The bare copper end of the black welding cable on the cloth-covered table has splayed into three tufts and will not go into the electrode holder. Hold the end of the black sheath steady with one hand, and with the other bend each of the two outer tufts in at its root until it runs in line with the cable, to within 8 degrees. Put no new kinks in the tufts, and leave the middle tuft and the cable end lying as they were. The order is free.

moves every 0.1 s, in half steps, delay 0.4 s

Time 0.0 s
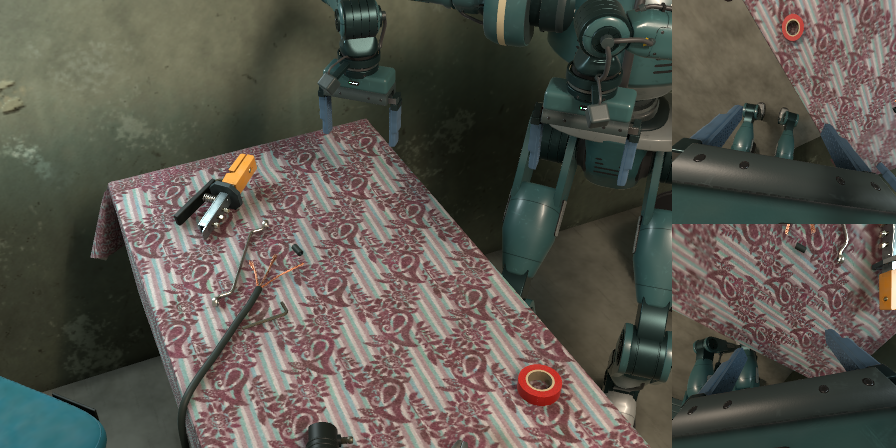C538 R504694563500600500408500539110e497652636 L577670495501600501408500539110e651626492

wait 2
R503500496498502496500
R509502491495506493500
R514504486493510489500
R520502479488516483500
R525500471485520478500
R528498464482524472500
R533494458482528466500e502514504 Le500500500
R534488449479534460500e502518504
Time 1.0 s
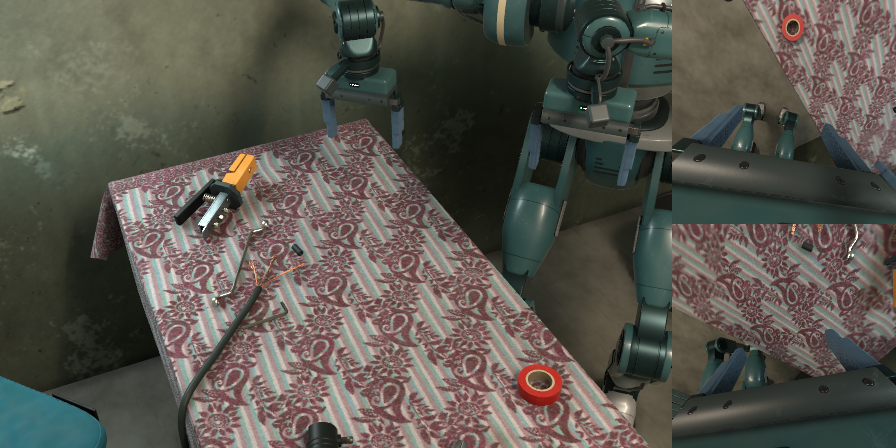C538 R506695560507600496410508543110e497653636 L577670495501600500408500539110e651626492

R535478441476540455500e504520503
R534470435477544446500e503518506
R527458428477548440500e502518502
R519448423478552434500e504528501
R506434421479556426500e504528500
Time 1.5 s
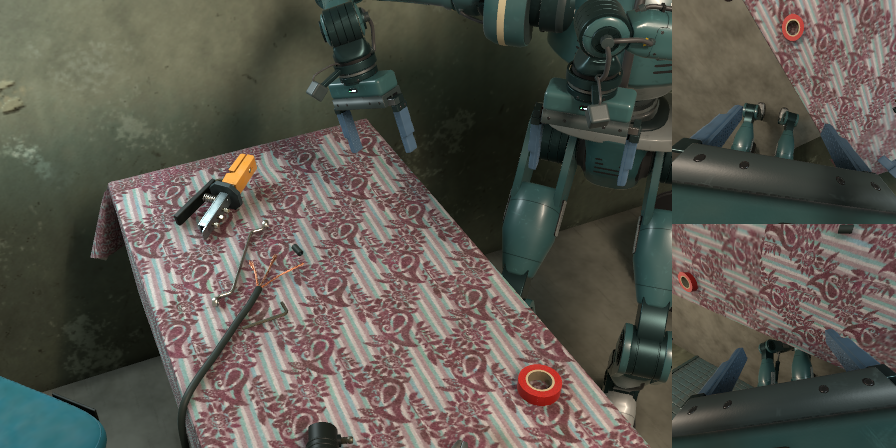C538 R514693549532591474432541560110e497655637 L577670495501600500408500539110e651626492

R490426419482558418500e504530498
R470424417485560411500e501530492
R450418418486562405500e501530488
R428424422489562399500e500532484
R405434429491562392500e502536480
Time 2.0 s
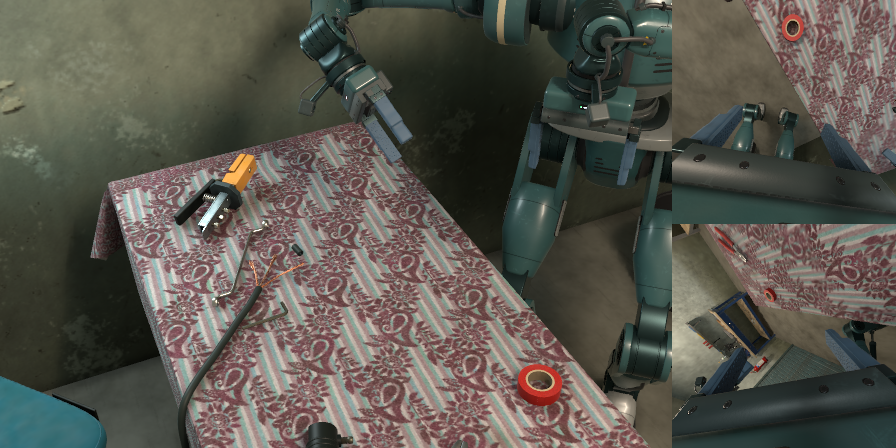C538 R520679529556554437501575566110e498660637 L577670495501600500408500539110e651626492

R385452436494560386500e499532476
R372474443495558382500e499530472
R365502450497556379500e498528468
R366530456499554379500
R373560463503554379500
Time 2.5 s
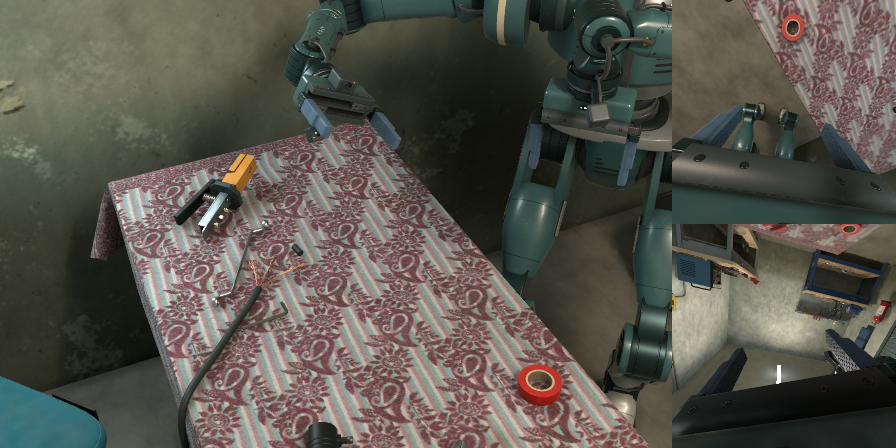C538 R502659508536500407588534534110e498668633 L577670495501600500408500539110e651626492

R386584472505554380500
R405606481508556384500
R426620491511556390500e496510452
R451628498513554396500e494500448
R472620503514552404500e494492450
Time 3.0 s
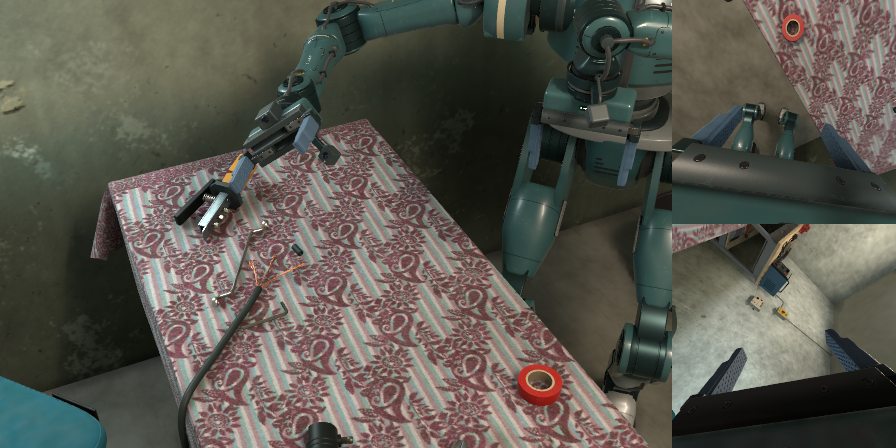C538 R468666496479493403572431489110e497673624 L577670495501600500408500539110e651626492

R489604509514550414500e494486450
R501588512515548424500e494480452
R506570515514546432500e492472455
R510554515513542440500e495474460
R514540518513542446500e495470460
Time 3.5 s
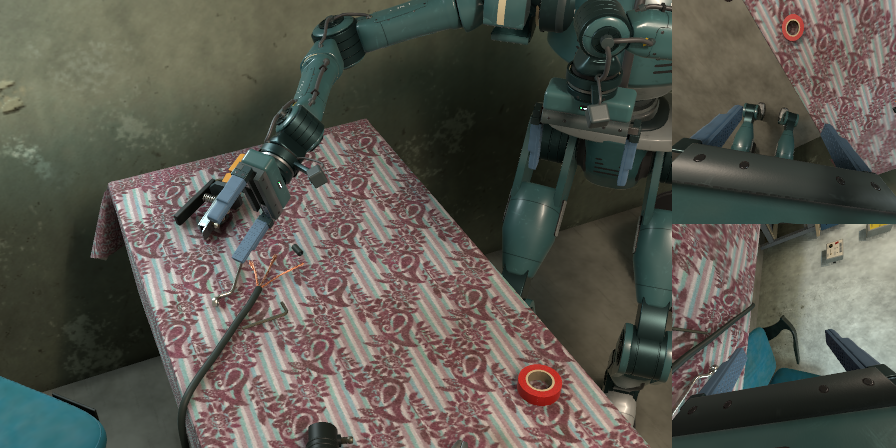C538 R454694493452536420483407468110e495674611 L577670495501600500408501539110e651626492

R519528522516540450500e498470464
R517516524514540454500e498468468
R517508524515538460500e498464468
R517500524514536464500e499466474
R517492522514534468500e501468476
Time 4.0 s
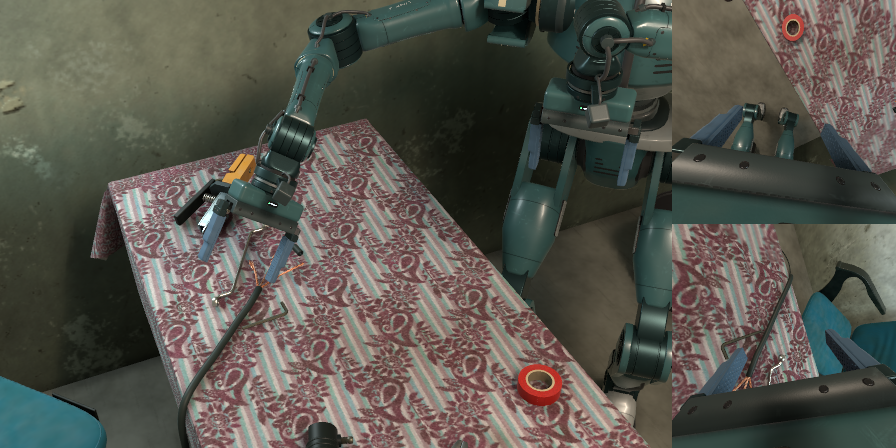C538 R456713496461577449418446480110e494668600 L577670495501600500408500539110e651626492

R515486524513532472500e499468478
R515482520511530476500e500468482
R513480521510526481500e501472488
R510480517510522483500e502476488
R510482515508520485500e501476490
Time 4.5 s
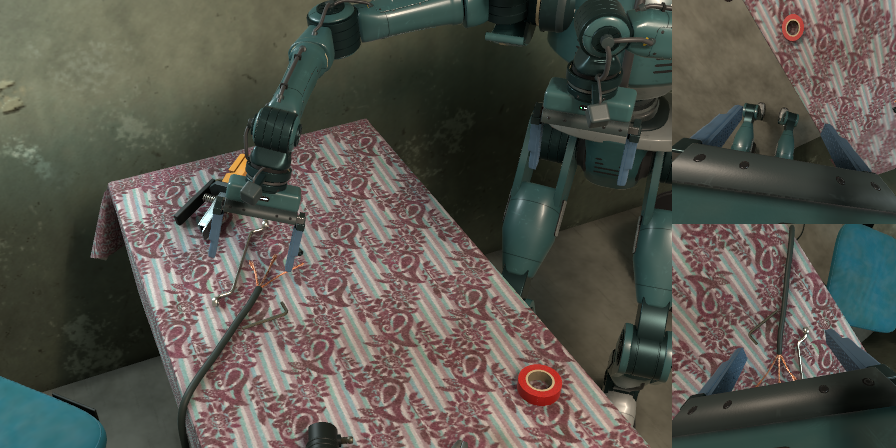C538 R461713503478593471402479506110e493659592 L577670495501600500408500539110e651626492

R507486511506516487500e501484492
R505486509505512491500e501490494
R505490507503510494500e503490496
R502494504501506496500
hold
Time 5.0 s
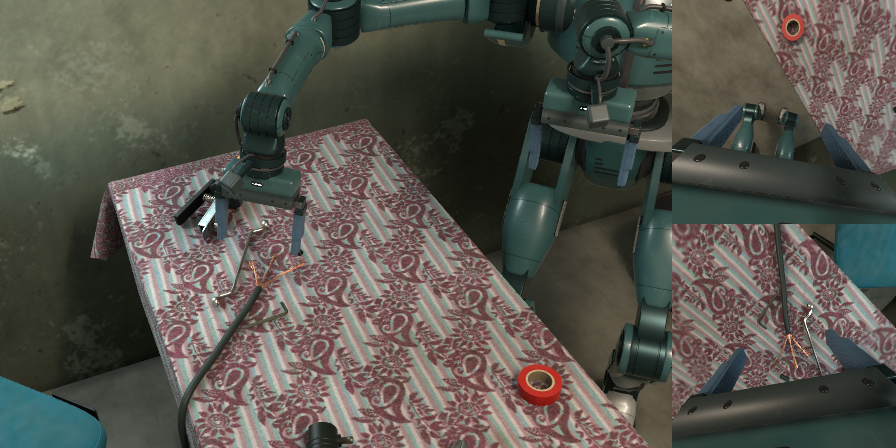C538 R464709507490598483404494526110e493651589 L577671495501600501408501539110e651626492

hold
R494508503502500500460
R487516506502500500460
R481526506502500498460
R477532507502500498460
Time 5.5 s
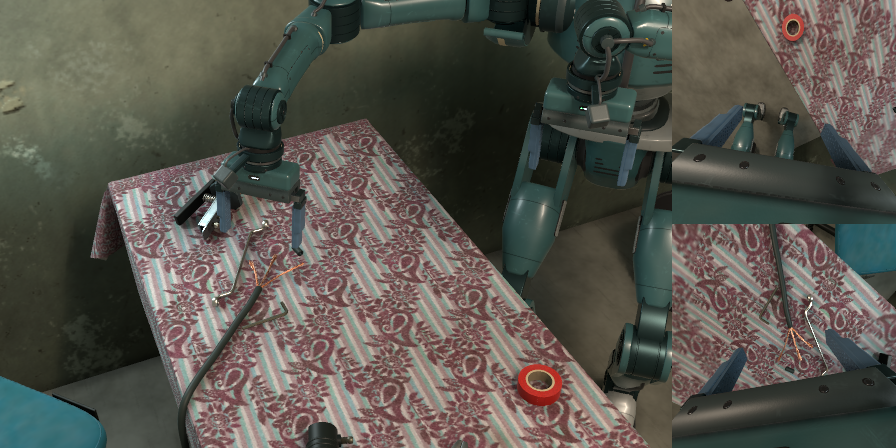C538 R464707509493599486405498531110e494649588 L577670495501600501408500539110e651626492

R475540507504500498460
R475546507504500498460
R480544504502500498460
R488538503500500500467
R494530503
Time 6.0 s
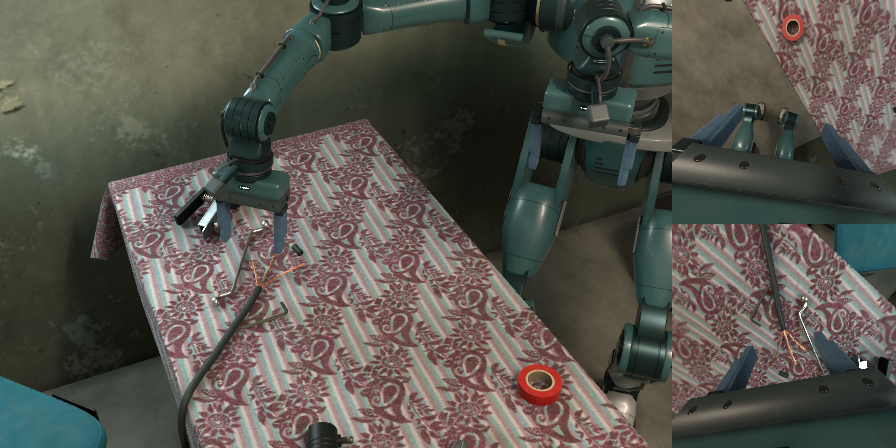C538 R460713510495599488405499531076e494651586 L577670495501600500408500539110e651626492

R496522500
hold
hold
R500500500
hold
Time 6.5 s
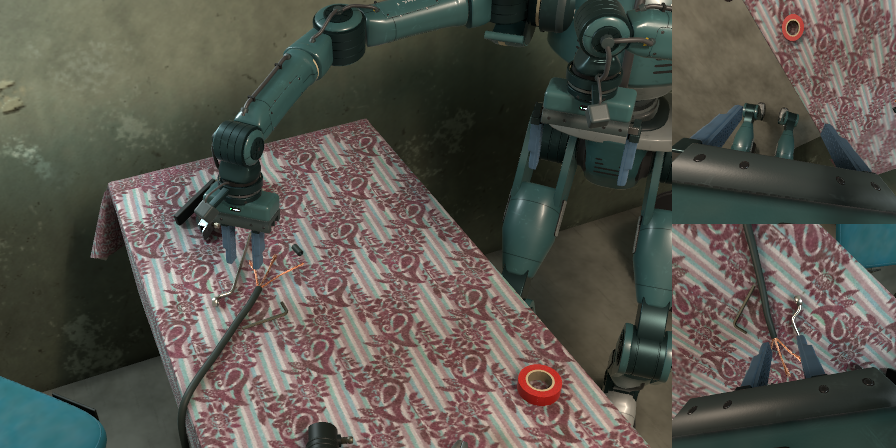C538 R456723511496599489405500531031e495656582 L577670495501600500408500539110e651626492

R500502500
R505512493500498500500
R512524484
R516530480500498500500
R516532480500498500500
R510528487500498500500
R505524491500498500500
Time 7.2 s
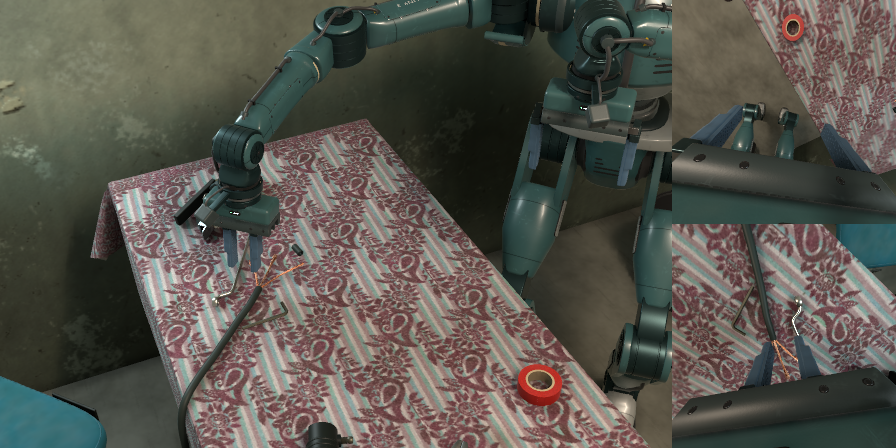C538 R456725511496599489405499531030e496658581 L577670495501600500408500539110e651626492

R503520496
R502518498500500500489
R500518500
R500516500
R500510500
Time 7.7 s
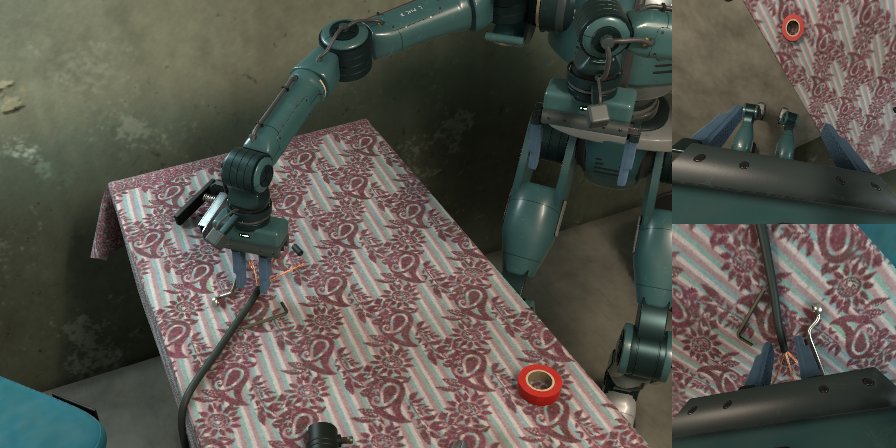C538 R459733506496599489404500529030e498661577 L577670495501600500408500539110e651626492

hold
hold
R500500500500500500481
hold
hold
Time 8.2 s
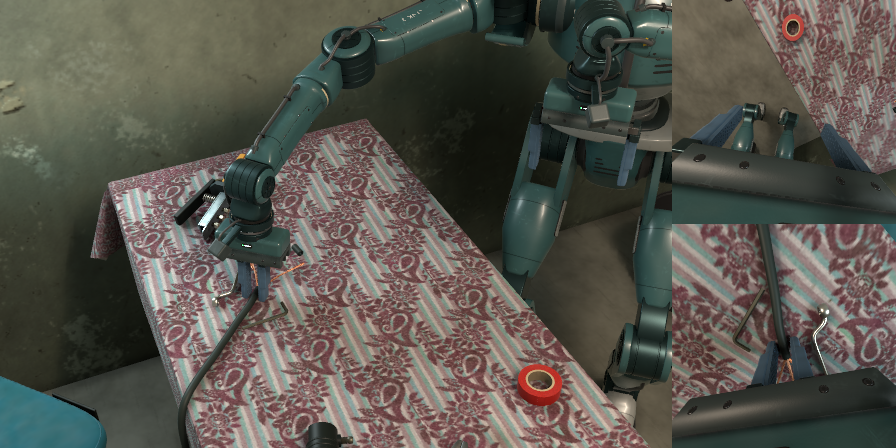C538 R460737506496599489404500529019e499664575 L577670495501600500408500539110e651626492

hold
hold
hold
hold
hold
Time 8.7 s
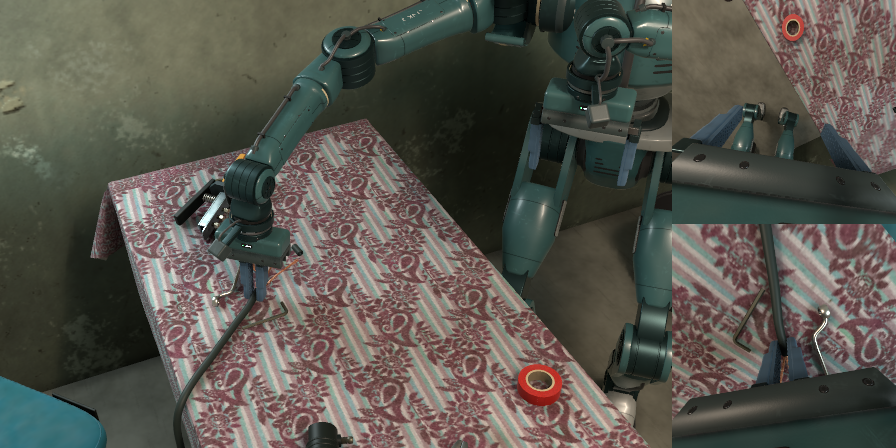C538 R460737506496599489404500529011e499664575 L577670495501600501408500539110e651626492

hold
hold
hold
hold
R503498492 L485510496495504505500
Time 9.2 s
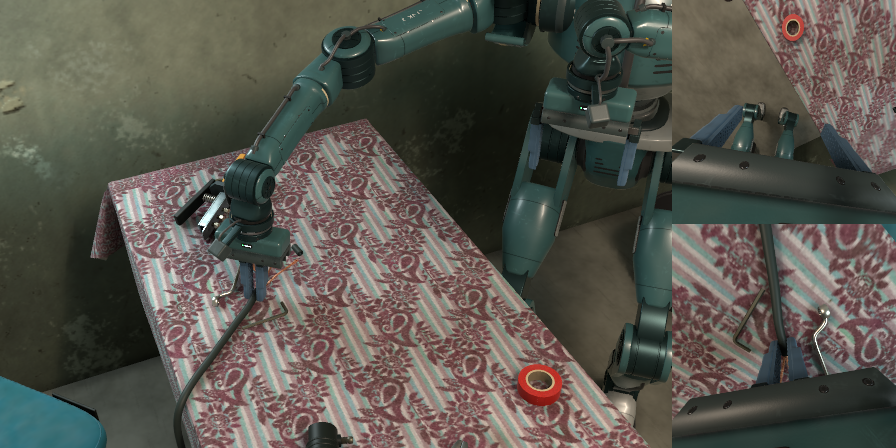C538 R460737506496599489404500529011e499664575 L577670495501600501408500539110e651626492

R508496481 L471520492491510509500
R513494472 L458530489488516514500
R513492472 L450534486484518516500
R513484474500502500500 L444538485480520519500
R515478474500504500500 L439540483478522521500
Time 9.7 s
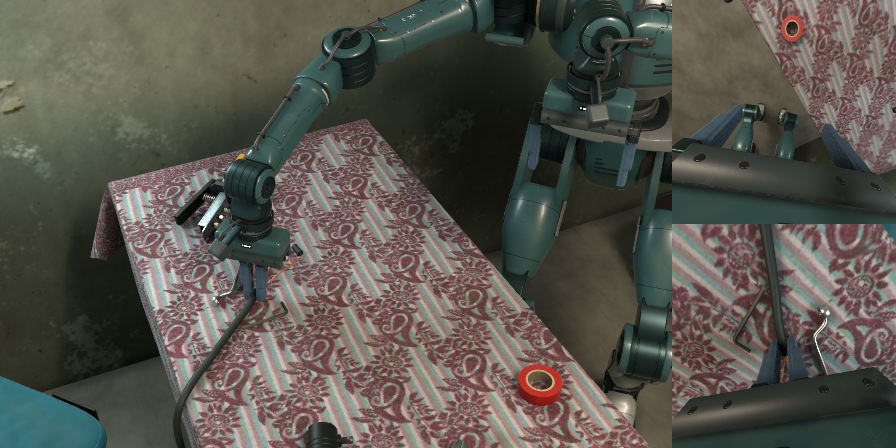C538 R460737506496599489404500529011e499664575 L576671494499600499408500540110e651626492

R523472475504514500500e510480481 L439540483478522521500
R532470478506524499500e508476481 L439542483478522521500e484522500
R540468479506530497500 L438540484478522521500e482518502
R547466476507534495500 L438540486478522521500e480522502
R551466474507536495500 L440540485478522521500e482530502
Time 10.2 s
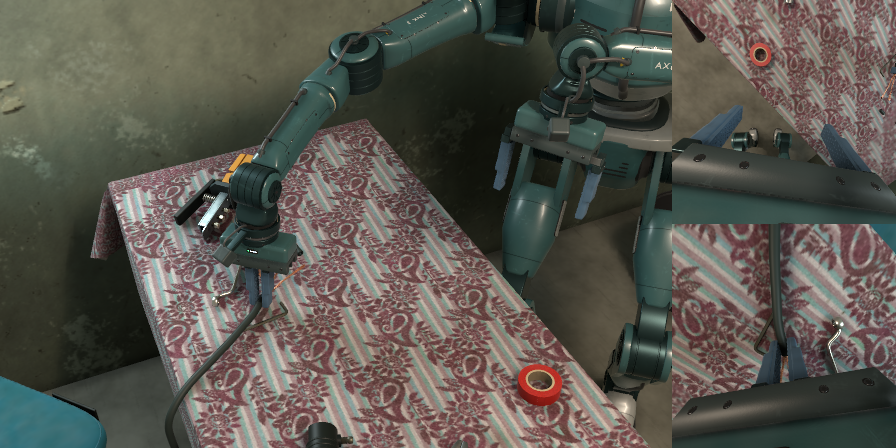C538 R463733499496599489405500531011e502663569 L562680491483597486417494555110e647631492

R555468471506536497500 L440540485480522521500
R558470467504536498500 L438538486480522521500
R562474460504536498500 L438536484479522523500
R569478455502538498500 L440538485479522523500
R573482451500538500500 L440538485480520521500
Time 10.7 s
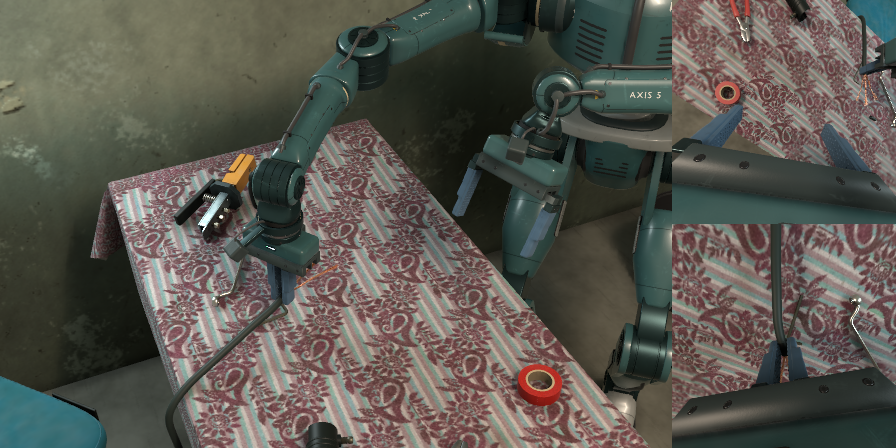C538 R474725492498600496417500556011e505658563 L546692487462588473432492572110e642638493

R573484451500536500500e539490457 L440538485482518518500
R573484453500532498500e541488459 L445536483484516516500
R558486463500526498500 L449534480487512512500
R545490474500516498500 L453532480491508509500
R525494487500508498500 L457528481495504507500
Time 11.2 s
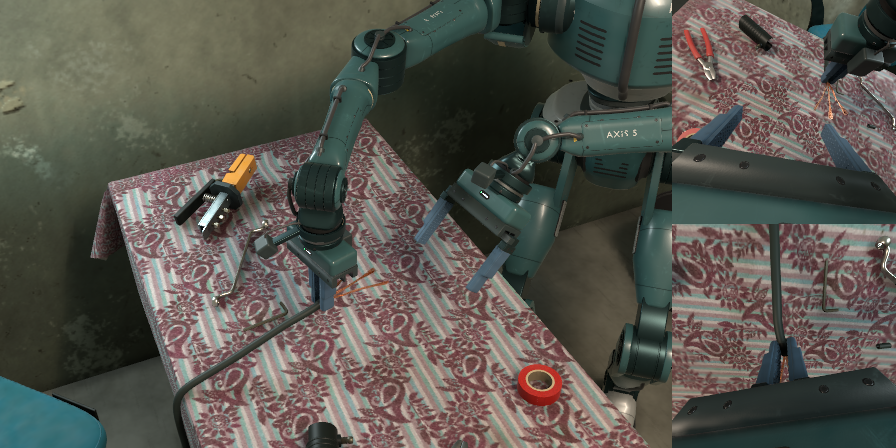C538 R491719482498600500441499581011e512655555 L529702483440574469449495586110e636649495

L466526482497502504500
L472522485
L478518487498500502500
L487510494
hold
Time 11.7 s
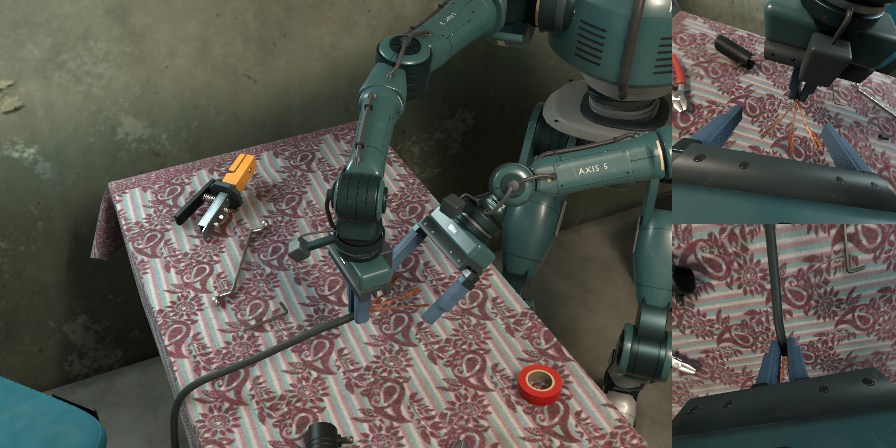C538 R503717474499600501459499591011e520654547 L515711479430564469458499591110e627659501

L500498500500500500500
hold
hold
hold
hold
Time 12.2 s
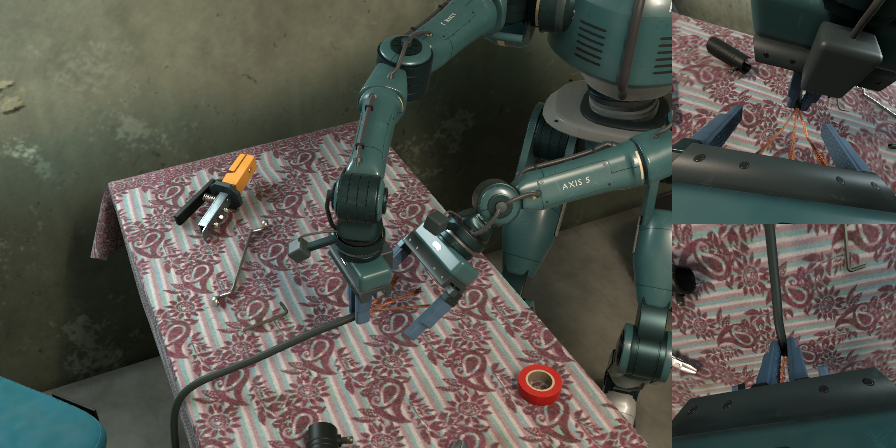C538 R503717474500600501460499591011e520654547 L510715476429563468459500591110e622663506

hold
hold
hold
hold
hold
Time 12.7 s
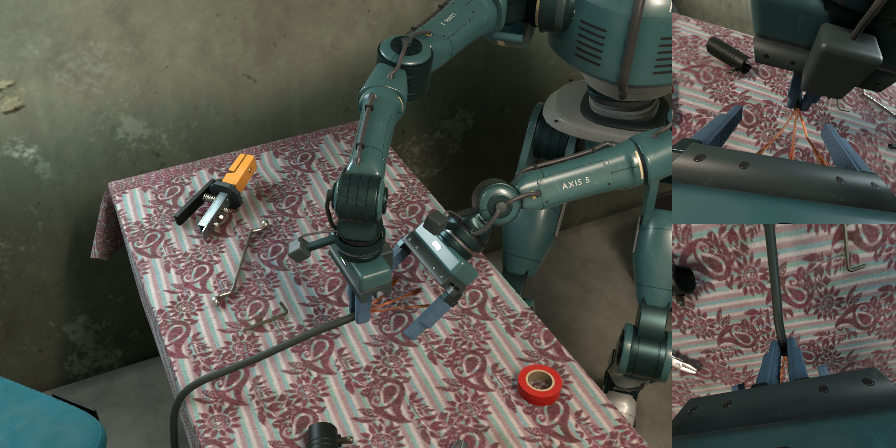C538 R503717474500600501460499591011e520654547 L510715476429563468459500591110e622663507

hold
L495502505502502500460
L487504510502504500460
L481506512502506502460
L481504510502506502460
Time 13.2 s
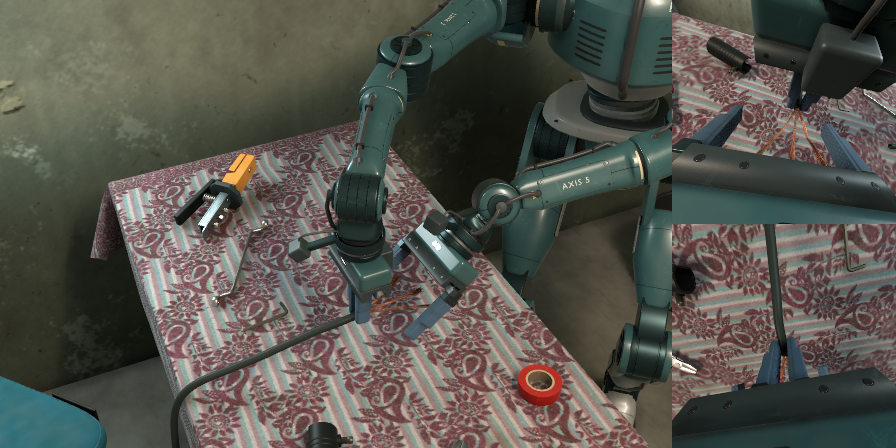C538 R503717474500600501460499591011e520654547 L510715476429563468459500591110e622663507

L487504508502504500460
L491502507502502500460
L496500502502500500460
L500500502500500502460
L502498500500500502466
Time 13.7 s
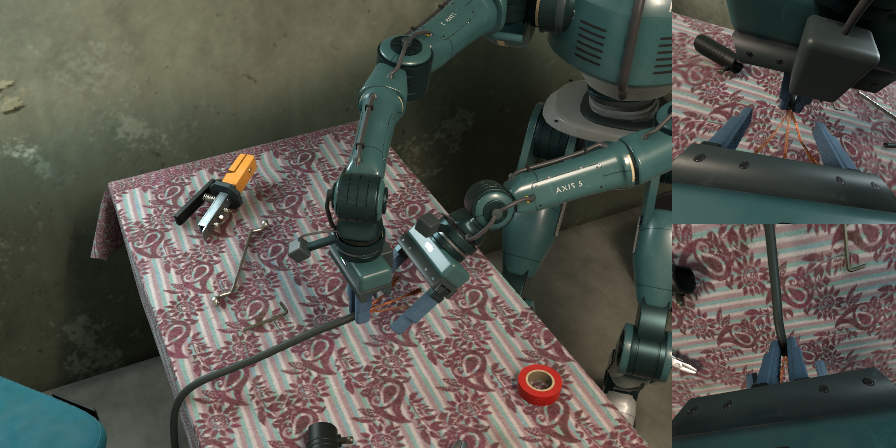C538 R503717474500600501460499591011e520654547 L507716478428563472462498593081e618665510

L502498500500500500465
hold
hold
hold
hold
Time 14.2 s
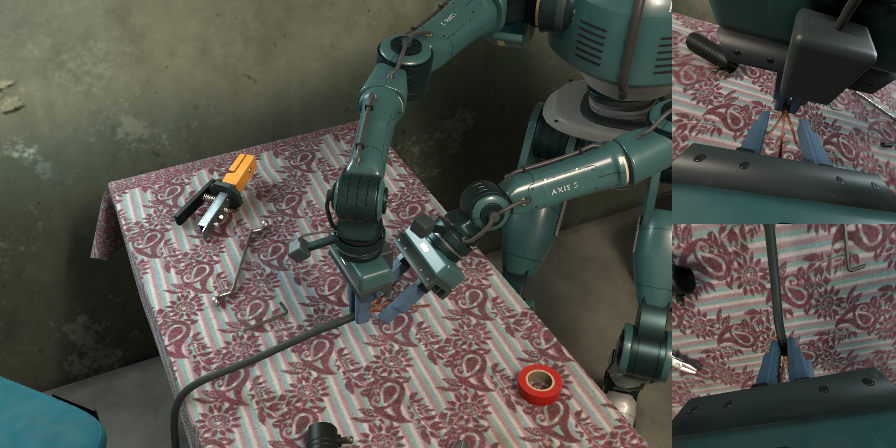C538 R503717474500600501460499591011e520654547 L506717479427563473463497593036e617666512

hold
hold
hold
L502498500
hold
hold
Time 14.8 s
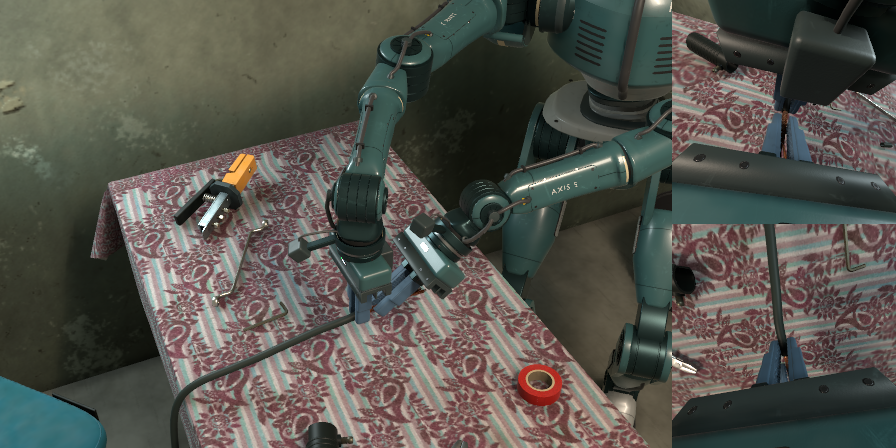C538 R503717474500600501460499591011e520654547 L506717479428564473463497593009e617666512

hold
L500498500500500500507
hold
hold
hold
L508492503
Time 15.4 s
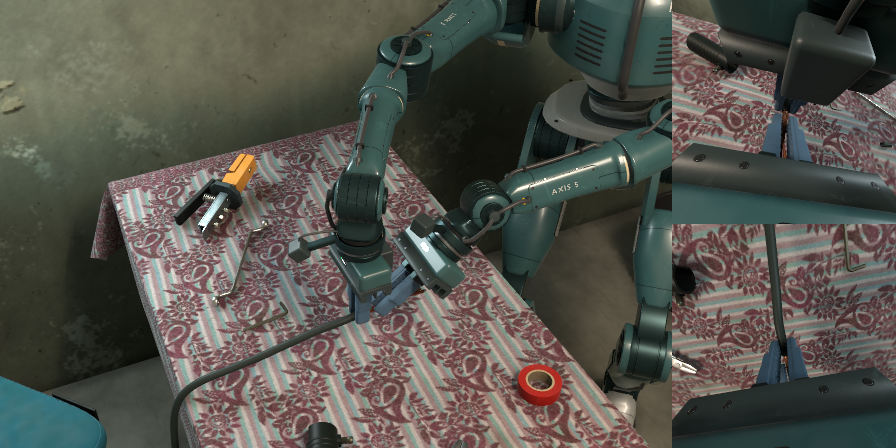C538 R503717474500600501460499591011e520654547 L506717479428564473463497593009e617666512

L519480510e528472464
L532472514
R506496499 L539470519
L541476521
L539484521
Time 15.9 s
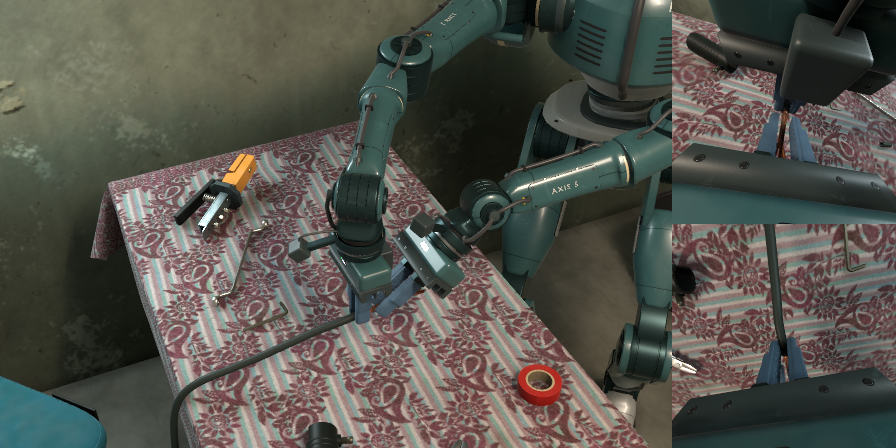C538 R503717474500600501460499591011e520654547 L506716479428564474463497593016e618665511

L530496516
L517504510
L509512507
L506516503
L504512501
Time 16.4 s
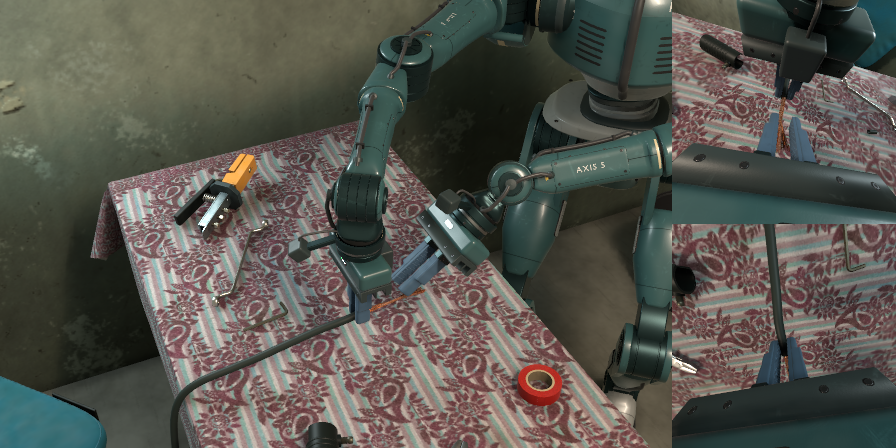C538 R503717474500600501460499591011e520654547 L515710484428564473463497593016e629657500

hold
L504496501
L508486503
L511478505
L509478505
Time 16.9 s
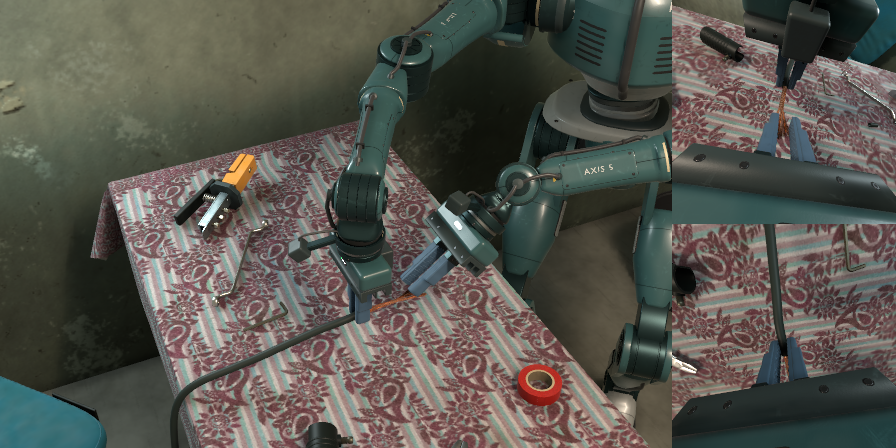C538 R503717474500600501460499591011e520654547 L518713485428564473463497593016e631658498

L506484501e505486495
Le502486500
L502498502
hold
hold
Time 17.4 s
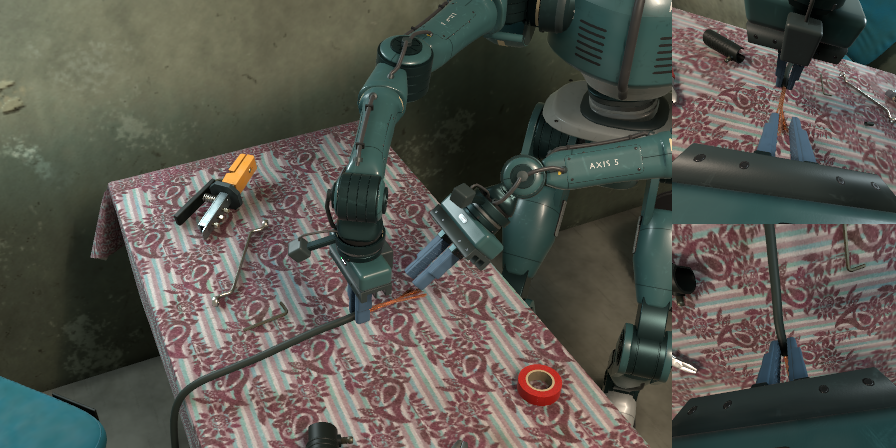C538 R503717474500600501460499591011e520654547 L520709486428564473463497593016e633656497

hold
R482500502498494502500 L513484504500500500514
R457506507497488506500 L525468509
R432510520495478509500 L538450513
R422514536495468507500 L547440518
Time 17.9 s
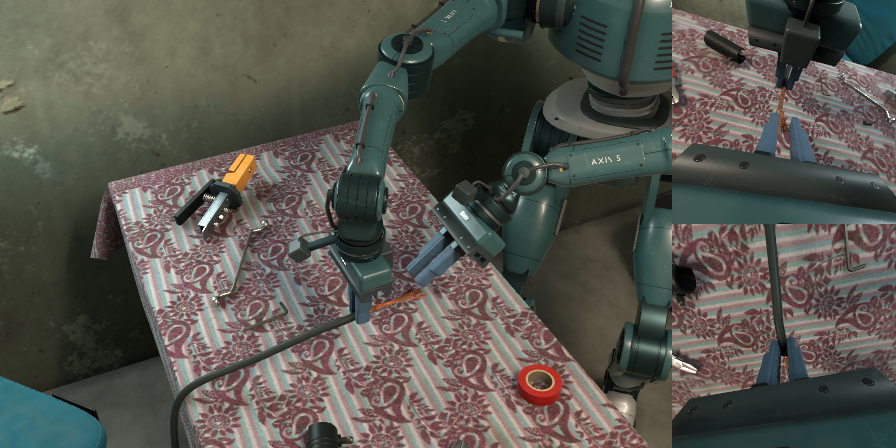C538 R503717474500600501460499591011e520653546 L520709486428564474463497593016e633655496

R428512551499464504500 L551436522
R443510557500462502500 L549438520
R449508559500462500500 L538450515500500500500
R449510561498462498500 L526466511
R449514559496462499500 L513484506
